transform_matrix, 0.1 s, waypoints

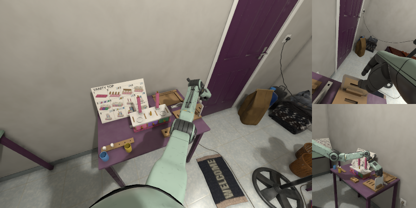R 633 -645 172, 26 -8 -96, -15 -99 4, 7, tips 20 38 149, 21 74 150, 8 52 90, -13 49 80. Base. Head -23 43. Camera 106 -33 805, 67 -29 -69, -40 -92 0
matrix: 0.953 -0.153 0.260 0.633 -0.138 -0.988 -0.075 -0.645 0.269 0.036 -0.963 0.172; gripper: 0.007; thumb: 0.020 0.038 0.149; index: 0.021 0.074 0.150; middle: 0.008 0.052 0.090; ring: -0.013 0.049 0.080
base: 0.000 0.000 0.000
head: -0.409 0.759

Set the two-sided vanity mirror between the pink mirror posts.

matrix: 0.954 -0.153 0.257 0.634 -0.141 -0.988 -0.067 -0.645 0.264 0.028 -0.964 0.147; gripper: 0.003; thumb: 0.020 0.041 0.149; index: 0.021 0.072 0.150
base: -0.001 0.000 0.000
head: -0.409 0.775
